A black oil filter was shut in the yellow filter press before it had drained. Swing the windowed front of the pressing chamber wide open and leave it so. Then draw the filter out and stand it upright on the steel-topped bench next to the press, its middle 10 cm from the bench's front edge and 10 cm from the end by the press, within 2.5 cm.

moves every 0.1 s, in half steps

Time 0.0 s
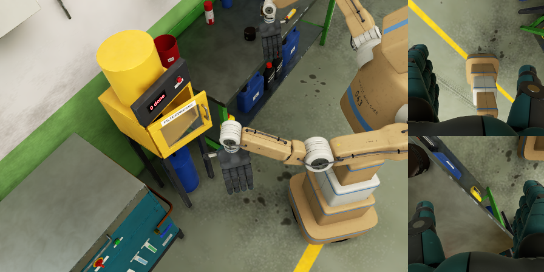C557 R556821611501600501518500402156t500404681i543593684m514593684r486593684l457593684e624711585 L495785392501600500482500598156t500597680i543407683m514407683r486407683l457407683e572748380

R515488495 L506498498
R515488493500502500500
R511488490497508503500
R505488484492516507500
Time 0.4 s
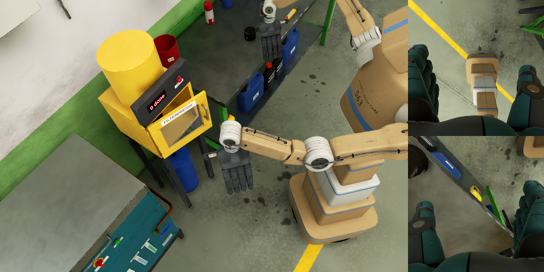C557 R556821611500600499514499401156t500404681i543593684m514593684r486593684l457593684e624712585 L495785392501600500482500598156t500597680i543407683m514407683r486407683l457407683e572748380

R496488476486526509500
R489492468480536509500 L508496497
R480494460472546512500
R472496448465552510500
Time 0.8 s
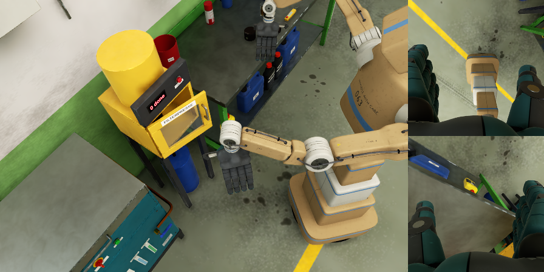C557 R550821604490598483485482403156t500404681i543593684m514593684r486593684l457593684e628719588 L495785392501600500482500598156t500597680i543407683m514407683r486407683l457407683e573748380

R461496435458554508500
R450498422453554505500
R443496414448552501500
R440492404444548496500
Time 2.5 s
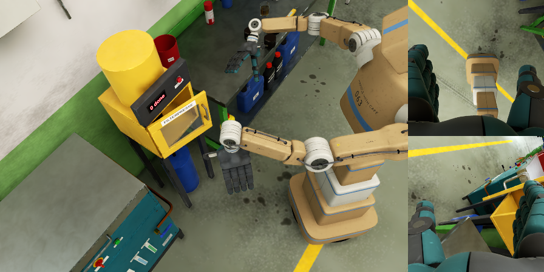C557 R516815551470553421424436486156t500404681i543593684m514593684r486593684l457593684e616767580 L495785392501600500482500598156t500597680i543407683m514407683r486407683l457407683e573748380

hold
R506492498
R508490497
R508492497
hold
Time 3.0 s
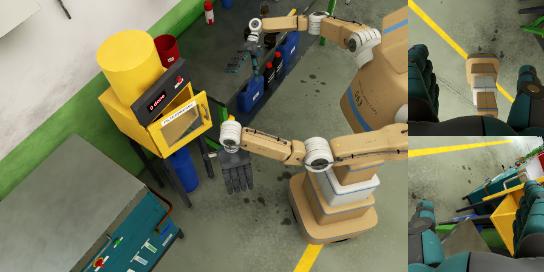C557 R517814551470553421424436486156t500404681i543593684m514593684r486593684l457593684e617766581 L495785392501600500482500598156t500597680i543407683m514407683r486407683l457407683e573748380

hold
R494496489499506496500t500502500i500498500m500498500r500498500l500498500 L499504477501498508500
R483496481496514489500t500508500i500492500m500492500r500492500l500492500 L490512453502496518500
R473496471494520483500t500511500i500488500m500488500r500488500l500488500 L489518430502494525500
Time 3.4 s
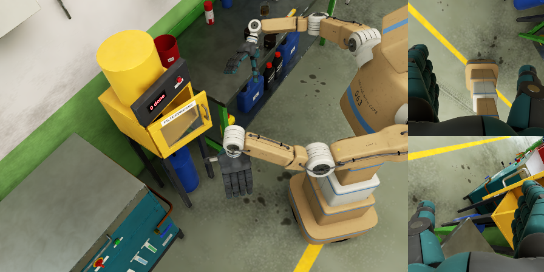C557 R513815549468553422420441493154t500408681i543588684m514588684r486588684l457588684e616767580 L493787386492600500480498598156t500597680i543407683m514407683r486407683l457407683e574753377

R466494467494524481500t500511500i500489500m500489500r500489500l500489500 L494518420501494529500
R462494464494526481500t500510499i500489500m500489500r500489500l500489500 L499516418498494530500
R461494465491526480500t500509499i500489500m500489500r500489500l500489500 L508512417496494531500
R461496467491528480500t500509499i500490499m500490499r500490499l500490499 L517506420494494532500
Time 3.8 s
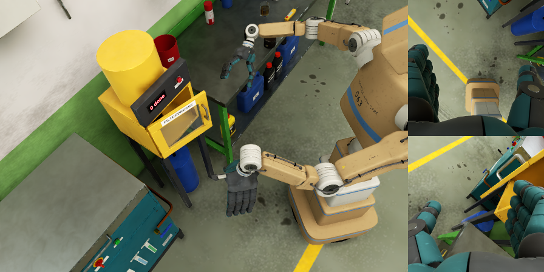C557 R504815542462554425412454512128t500420681i543574684m514574684r486574684l457574684e613771577 L492790368470595498476494597156t500597680i543407683m514407683r486407683l457407683e581769365

R461496467490528482500t500510499i500497499m500497499r500497499l500497499 L526506421491494530500
R462496464490528482500t500504500i500496500m500496500r500496500l500496500 L537502424489496531500
R462494462490528482500t500504500i500497500m500497500r500497500l500497500 L546496425488498532500
R461494460488528483500i500498500m500498500r500498500l500498500 L556492434485500530500
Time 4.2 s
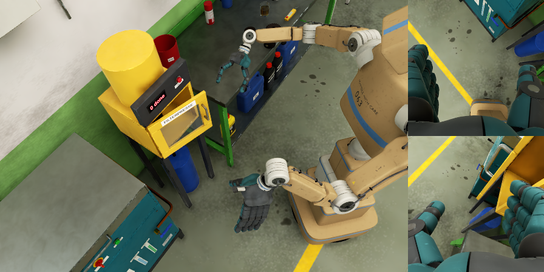C557 R495815534454555430411469534116t500426681i543569684m514569684r486569684l457569684e609775573 L500790352448585490475497597156t500597680i543407683m514407683r486407683l457407683e596786353

R461494460488530483500t500509501i500496500m500496500r500496500l500496500 L565488444484500529500
R461494459488530483500t500500499i500499500m500499500r500499500l500499500 L572482457482502529500
R459494455487528486500t500507500i500496500m500496500r500496500l500496500 L574478469484504527500
R455492448485528486500t500499499i500501500m500501500r500501500l500501500 L566480482486506520500
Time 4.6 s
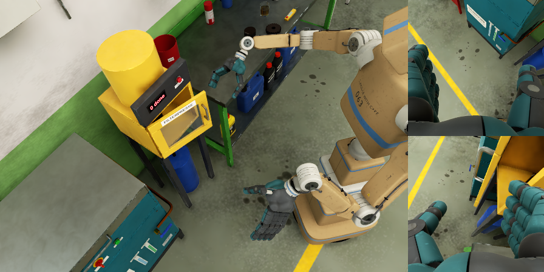C557 R485815525447554435418484555109t500431681i543566683m514566683r486566683l457566683e604780568 L514787344431570481477504597156t500597680i543407683m514407683r486407683l457407683e614799344

R450490441485530488500i500501500m500501500r500501500l500501500 L552484491488504515500
R446488428486528490500t500498500i500501500m500501500r500501500l500501500 L528492495
R447486419489526491500
R458486419491522492500 L499498498
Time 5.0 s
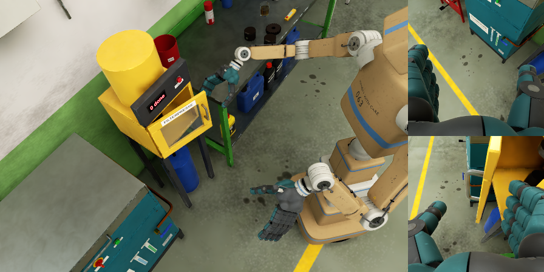C557 R473813510438553441430497571112t500430680i543567683m514567683r486567683l457567683e597788557 L519785343428566479478507597156t500597680i543407683m514407683r486407683l457407683e622802342

R473488427496518495500
R490490440499514496500
R504492450499512498500
R518494454
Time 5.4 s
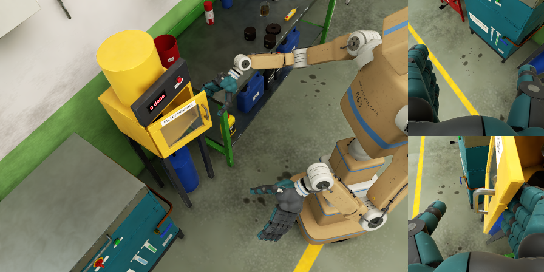C557 R470812497434554447437500578112t500429680i543567683m514567683r486567683l457567683e593793548 L519785343428566479478507597156t500597680i543407683m514407683r486407683l457407683e621802342

R531496449
R542498437502498499500
R547498427 L503498497
R548496418500496500500
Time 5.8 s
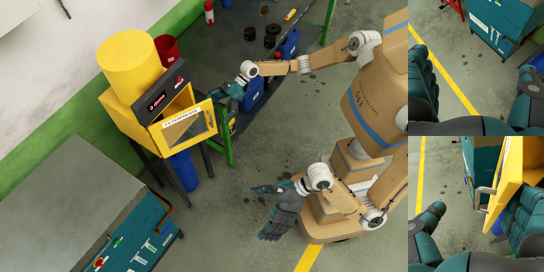C557 R479812484434554448437499578112t500429680i543567683m514567683r486567683l457567683e597800542 L519785343428566479478507597156t500597680i543407683m514407683r486407683l457407683e621802342

R548496412
R543496409498494501500
R534496408498492501500
R527498406500490500500
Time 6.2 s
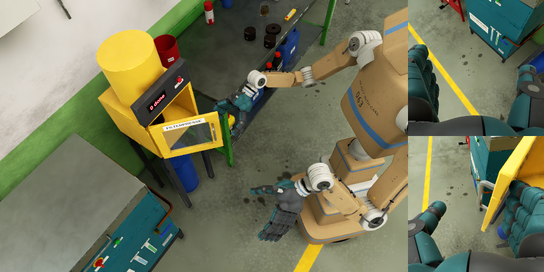C557 R486812464436553445434499575112t500429680i543567683m514567683r486567683l457567683e600809528 L519785343428566479478506597156t500597680i543407683m514407683r486407683l457407683e621802342

R520496402500488500500
R513496403500486500500
R506496405499484498500
R497496406500480500500
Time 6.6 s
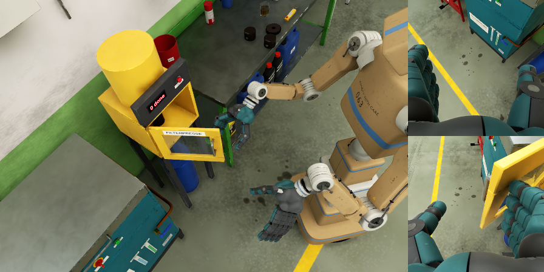C557 R488812443443554438427500568112t500429680i543567683m514567683r486567683l457567683e598812510 L519785342428566479478506597156t500597680i543407683m514407683r486407683l457407683e621802342

R489496406500476500500
R478496410500474500500
R468494414502472499500
R457494417502472499500
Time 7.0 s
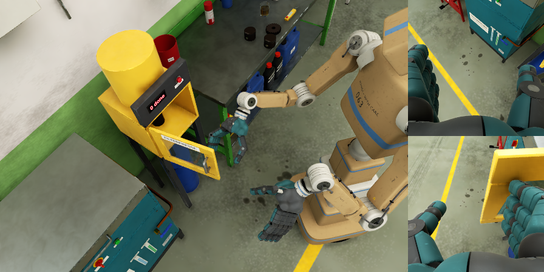C557 R482812422456554428414499552112t500429680i543567683m514567683r486567683l457567683e587805497 L519785342428566479478506597156t500597680i543407683m514407683r486407683l457407683e621802342

R450494422500474500500
R447494431500480500500
R446494442500488500500
R453492455501494502500
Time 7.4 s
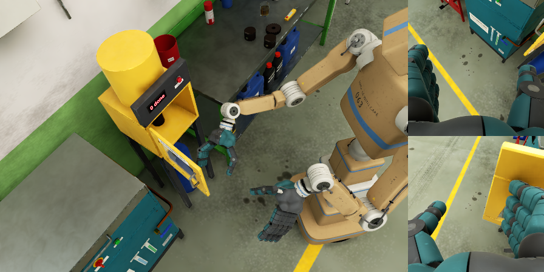C557 R471812406468555423408500539112t500429680i543567683m514567683r486567683l457567683e571789488 L519785342428566480478506597156t500597680i543407683m514407683r486407683l457407683e621802342

R461492465
R471492476
R481494487
R491496499
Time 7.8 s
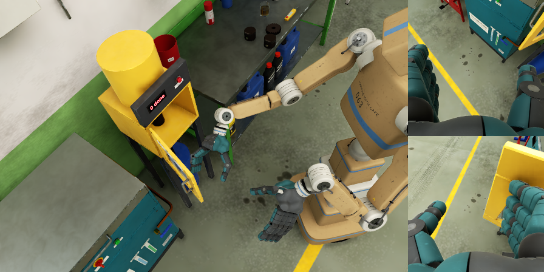C557 R465812401468555423408499538112t500429680i543567683m514567683r486567683l457567683e565779482 L519785342428566480478506597156t500597680i543407683m514407683r486407683l457407683e621802342

R499494504
hold
hold
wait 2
L503494503
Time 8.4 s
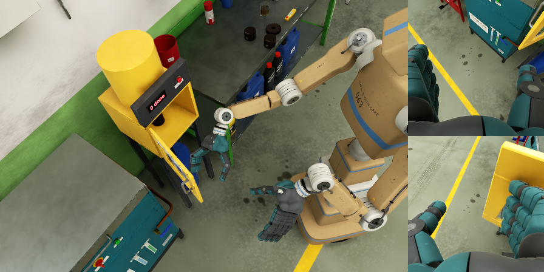C557 R464812401467555423408499539112t500429680i543567683m514567683r486567683l457567683e565778482 L519785342428566480478506597156t500597680i543407683m514407683r486407683l457407683e621802342

L503492503
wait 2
L503496503
hold
R499498511500504500500
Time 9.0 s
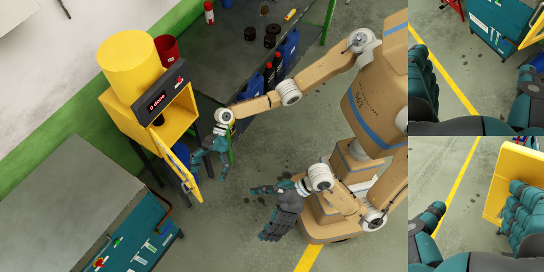C557 R464812401467555423408499539112t500429680i543567683m514567683r486567683l457567683e565778482 L519785342428566480478506597156t500597680i543407683m514407683r486407683l457407683e621802342

R488504525502512499500
R476510542501520497500
R465516558501528497500
R458518569501534497500
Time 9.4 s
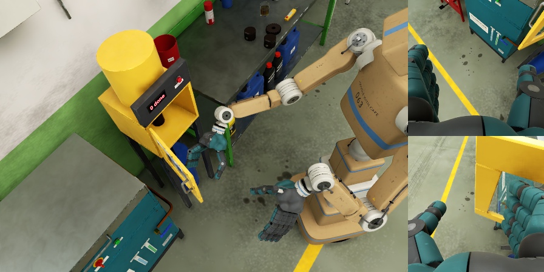C557 R458815409457556429414500551112t500429680i543567683m514567683r486567683l457567683e565780484 L519785342428566480478506597156t500597680i543407683m514407683r486407683l457407683e621802342

R457520574501536497500
R460518575500536500500
R461520577500536500500
R464520580500538500500
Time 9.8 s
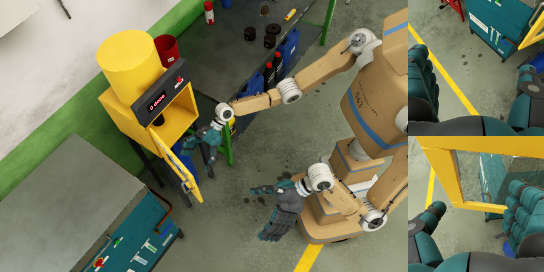C557 R448820425441557443431501572112t500429680i543567683m514567683r486567683l457567683e567784488 L519785343428566480478506597156t500597680i543407683m514407683r486407683l457407683e621802342

R464518582500538500500
R467522583501538502500
R468522587499538503500
R472522592499536503500
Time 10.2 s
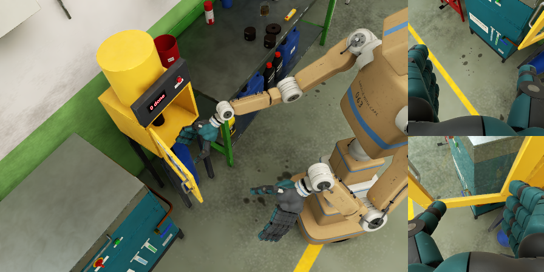C557 R440826443428557461453501588112t500429680i543567683m514567683r486567683l457567683e568786492 L519785343428566480478506597156t500597680i543407683m514407683r486407683l457407683e621802342

R473522596499536504500
R476522597499536504500
R478522598499536504500
R481520599499536504500
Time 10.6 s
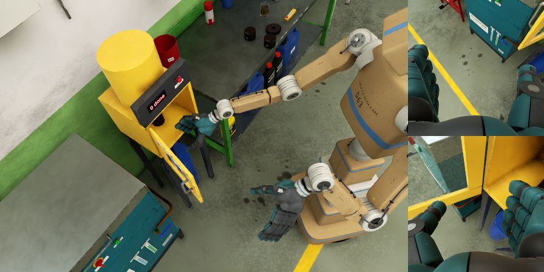C557 R433831463419555481477501597112t500429680i543567683m514567683r486567683l457567683e568787496 L519785343428566480478506597156t500597680i543407683m514407683r486407683l457407683e621802342

R486522602501534504500
R490520601502532506500
R494518599502530506500
R499514589502524506500
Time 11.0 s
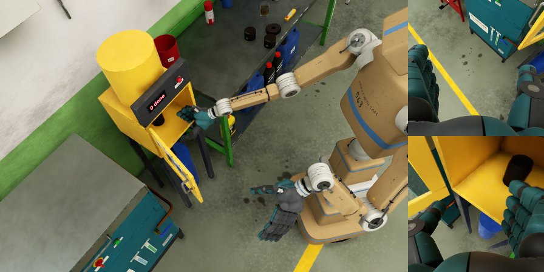C557 R429836485415552501501500600112t500429680i543567683m514567683r486567683l457567683e567786499 L519785343428566480478506597156t500597680i543407683m514407683r486407683l457407683e621802342

R502506569502518506500
R505502545501512504500
R507496521501506502500
hold
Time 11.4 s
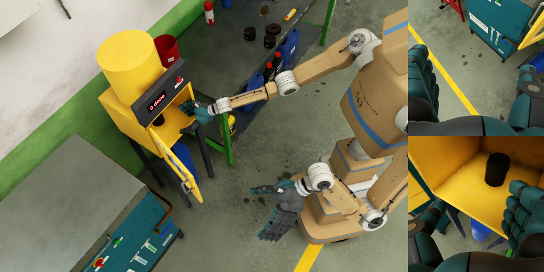C557 R428838496413549508509500600112t500429680i543567683m514567683r486567683l457567683e567785501 L519785343428566480478506597156t500597680i543407683m514407683r486407683l457407683e621802342

hold
hold
hold
hold
R510492503
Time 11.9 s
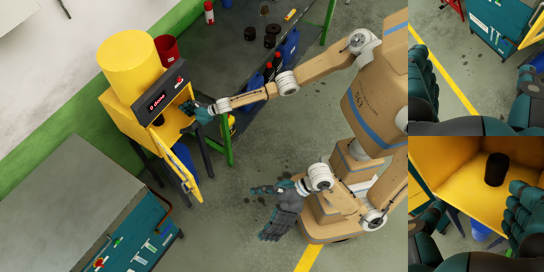C557 R429838496414549509510499600112t500429680i543567683m514567683r486567683l457567683e567785501 L519785343428566480478506597156t500597680i543407683m514407683r486407683l457407683e621802342

R510492505
hold
hold
hold
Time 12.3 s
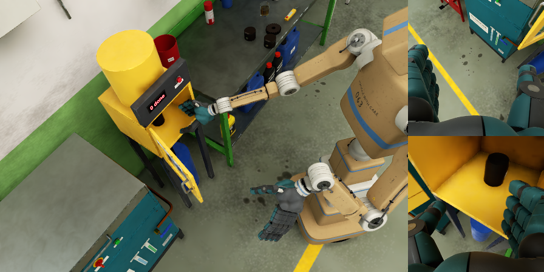C557 R429838496414549509510499600112t500429680i543567683m514567683r486567683l457567683e567786501 L519785343428566480478506597156t500597680i543407683m514407683r486407683l457407683e621802342

R507492502
L503498501
L503502501
Re489494493 L503506501e495508504
Re490502495 L504508501e494512502
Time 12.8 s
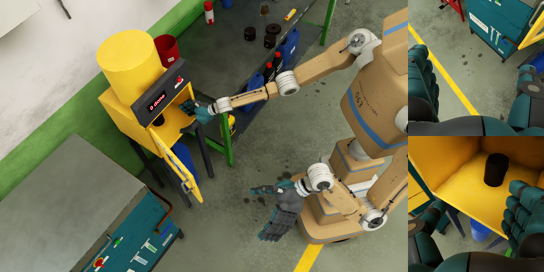C557 R429838496413549509510499600112t500429680i543567683m514567683r486567683l457567683e567786501 L519786343428566480478506597156t500597680i543407683m514407683r486407683l457407683e621803342

Re490504495 L504508501e492512501
Re490502495 L502510499e492514503
Re490506495 L502514499e493518504
Re490508495 L503518501e493520504
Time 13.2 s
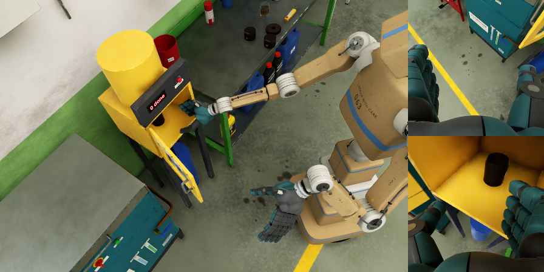C557 R429838496414550509510499600112t500429680i543567683m514567683r486567683l457567683e568791503 L519789343428566480478506597156t500597680i543407683m514407683r486407683l457407683e621806342

Re490510497 L503520501e493524504
R504492501e490514497 L503522501e495526504
Re489516498 L504524501e494528502
Re489518498 L504526501e494530502
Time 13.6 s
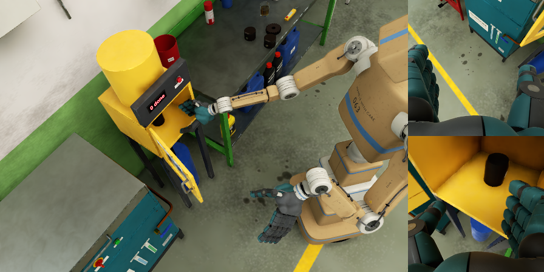C557 R429838496414550509510499600112t500429680i543567683m514567683r486567683l457567683e569798504 L519795343428566480478506597156t500597680i543407683m514407683r486407683l457407683e621812342

Re489520498 L502530499e493532504
Re489520498 L502532499e493534504
Re489522498 L503532501e493536504
R504494501e487524498 L503534501e492538503
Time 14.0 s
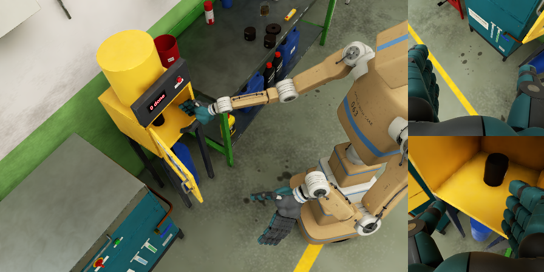C557 R429838496414549509510499599112t500429680i543567683m514567683r486567683l457567683e569805505 L519803343428566480478506597156t500597680i543407683m514407683r486407683l457407683e621819342

Re487524498 L503536501e494540502
Re487524498 L502538499e495540504
Re487522498 L502538499e495540504
Re485522499 L504540501e498542505
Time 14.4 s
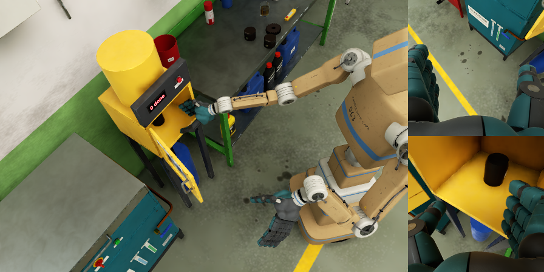C557 R429838496414550509510499600112t500429680i543567683m514567683r486567683l457567683e568813507 L519812343428566480478506597156t500597680i543407683m514407683r486407683l457407683e621828342

Re484522497 L504542501e498544505
R504494501e484522497 L503544501e498544505
Re484522497 L502544499e498544505
Re484520497 L502542499e497542503
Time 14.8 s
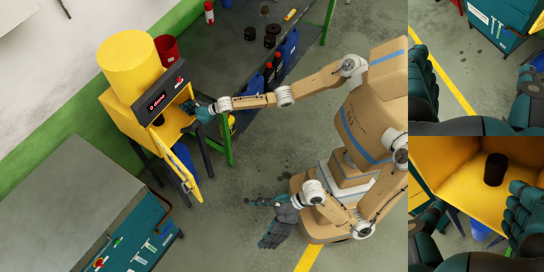C557 R429838496414549509510499599112t500429680i543567683m514567683r486567683l457567683e567820508 L519822343428566480478506597156t500597680i543407683m514407683r486407683l457407683e622838342

Re484520497 L503538501e494540502
Re484520497 L503536501e492540503
Re484520497 L503538501e494540502
Re482520498 L504538499e494540502
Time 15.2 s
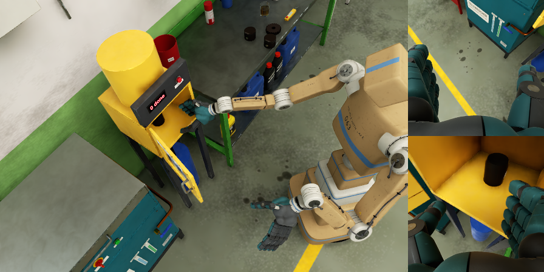C557 R429838496414549509510499599112t500429680i543567683m514567683r486567683l457567683e565827509 L519831343428566480478506597156t500597680i543407683m514407683r486407683l457407683e622847342

Re482520498 L504538499e494540500
Re482520498 L502536499e494540500
Re482520498 L503538501e492540503
Re482520498 L503538501e492542503
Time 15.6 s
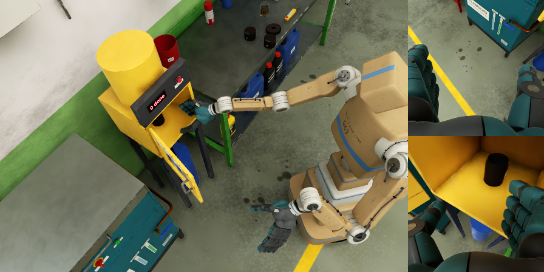C557 R429837496413549509510499599112t500429680i543567683m514567683r486567683l457567683e562833510 L519840343428566480478506597156t500597680i543407683m514407683r486407683l457407683e622856341

Re482520498 L503538501e494542500
R504496501e482520496 L502538499e494542500
Re482518496 L502538499e494542500
Re482518496 L503538501e494542500
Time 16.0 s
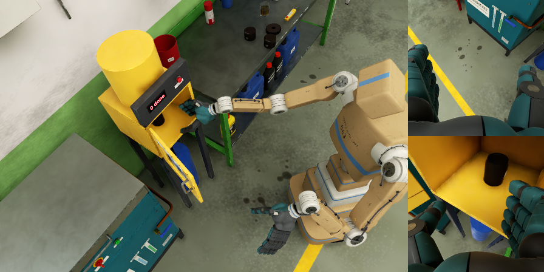C557 R429838496414550509510499599112t500429680i543567683m514567683r486567683l457567683e559839511 L519849343428566480478506597156t500597680i543407683m514407683r486407683l457407683e621865341

Re482518496 L503536501e491540499
Re482518496 L502534499e490540497
Re482518496 L502532499e490538495
R503496501e482516496 L503530501e488536496
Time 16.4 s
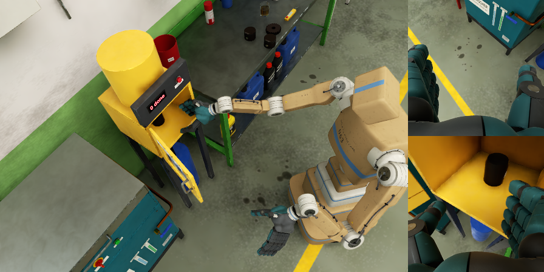C557 R429838496414549509510499599112t500429680i543567683m514567683r486567683l457567683e556844511 L519857343428566480478506597156t500597680i543407683m514407683r486407683l457407683e620874339

Re484514495 L503528501e491534499
R504496501e485512494 L502526499e494530500
Re487510494 L502524499e496528501
Re487508494 L503522501e494526502
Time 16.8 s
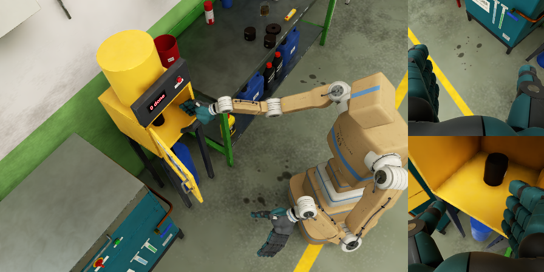C557 R430838496414549509510499599112t500429680i543567683m514567683r486567683l457567683e554848512 L519864343428566480478506597156t500597680i543407683m514407683r486407683l457407683e620880338

Re489506493 L503518501e494522502
Re489506493 L502516499e494520502
R502498499e491504492 L502514499e496518501
Re491504492 L502512499e497516503
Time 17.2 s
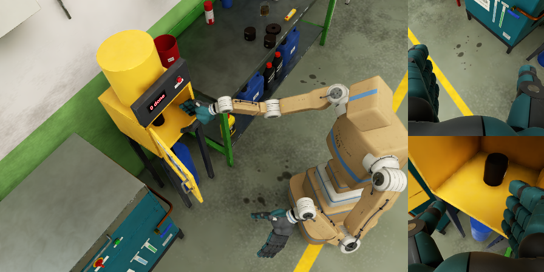C557 R429838496414549509510499599112t500429680i543567683m514567683r486567683l457567683e552850512 L519868343428566480478506597156t500597680i543407683m514407683r486407683l457407683e619885337

L503508501e495512504
L503506501e495510504
Le497508503
L502500499
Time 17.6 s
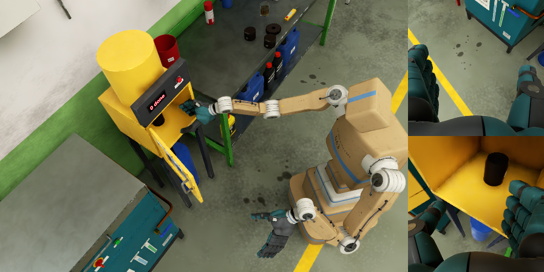C557 R429838496414550509510499599112t500429680i543567683m514567683r486567683l457567683e552851512 L519870343428566480478506597156t500597680i543407683m514407683r486407683l457407683e619887337

hold
hold
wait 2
L502500499
R504496501e496498493 L502502499e496506501
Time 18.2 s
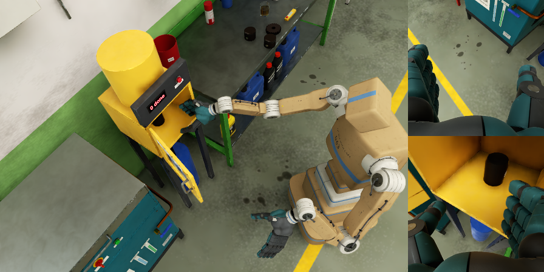C557 R429838496414549509510499599112t500429680i543567683m514567683r486567683l457567683e552851512 L519870343428566480478506597156t500597680i543407683m514407683r486407683l457407683e619887337

Re494500494 L502504499e496510501
Re493502492 L503506501e494512502
Re491500492 L503510501e494514502
Re491502492 L502514499e496518501
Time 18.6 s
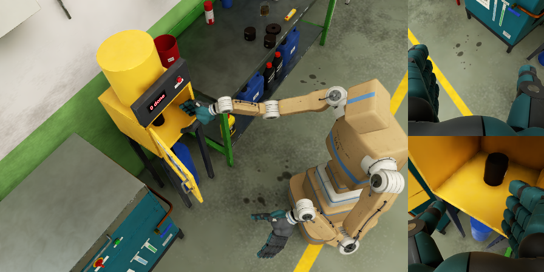C557 R429838496414549509510499599112t500429680i543567683m514567683r486567683l457567683e551852512 L519872343428566480478506597156t500597680i543407683m514407683r486407683l457407683e619889337

Re489504493 L502516499e496520501
Re489504493 L503516501e494522502
Re489506493 L503520501e494524500
R504494501e487506492 L502522499e494526500
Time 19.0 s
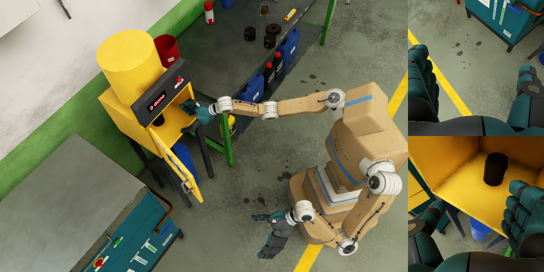C557 R429838496413549509510499599112t500429680i543567683m514567683r486567683l457567683e549854512 L519877343428566480478506597156t500597680i543407683m514407683r486407683l457407683e619893336

Re487508492 L502526499e496528499
Re485508493 L503526501e493532498
Re485510493 L503530501e493534498
Re485510493 L502532499e493536498
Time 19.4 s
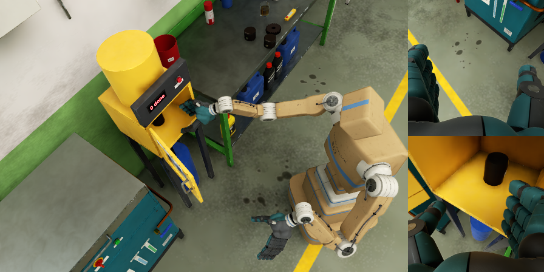C557 R430838496414550509510499599112t500429680i543567683m514567683r486567683l457567683e547857512 L519884343428566480478506597156t500597680i543407683m514407683r486407683l457407683e619900335

Re484510491 L502534499e494536496
Re482512491 L502534499e492538496
Re482512491 L502536499e492540496
Re482512491 L502538499e492540496
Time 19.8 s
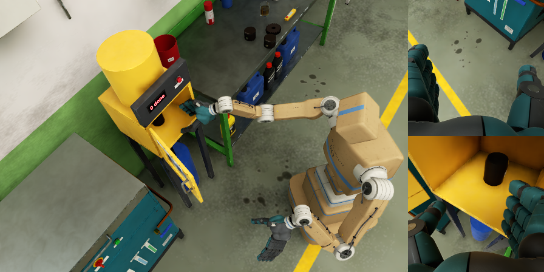C557 R429838496414550509510499599112t500429680i543567683m514567683r486567683l457567683e543860512 L519892343428566480478506597156t500597680i543407683m514407683r486407683l457407683e618908333

R503494501e482514491 L503540501e494542496
Re482514489 L503540501e492544496
R504494501e482514489 L502542499e494544494
Re482514489 L502542499e494544494
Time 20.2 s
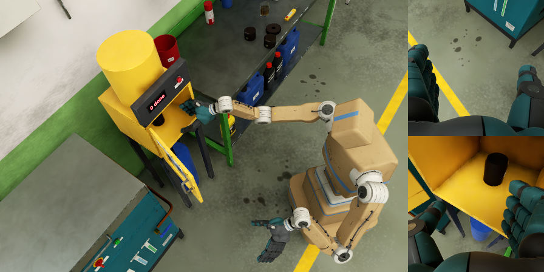C557 R429837496414550509510499599112t500429680i543567683m514567683r486567683l457567683e540863512 L519902343428566480478506597156t500597680i543407683m514407683r486407683l457407683e618917331

Re482514489 L502542499e494544494
Re483514489 L502544499e494544496
Re483514489 L502544499e496546495
Re483514489 L503544501e494546496
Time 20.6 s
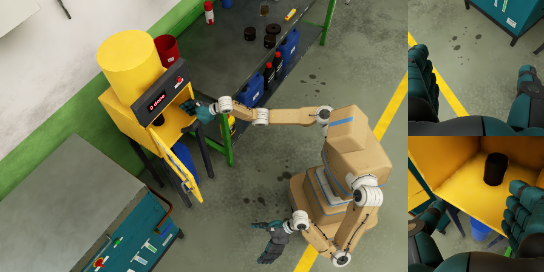C557 R430837496414550509510500599112t500429680i543567683m514567683r486567683l457567683e536866511 L519912343428566479478506597156t500597680i543407683m514407683r486407683l457407683e617927329

Re483514487 L503544501e494546494
Re483514487 L502544499e493544492
Re483514487 L502540499e492540490
R504496501e485514486 L503540501500502500500e492542490
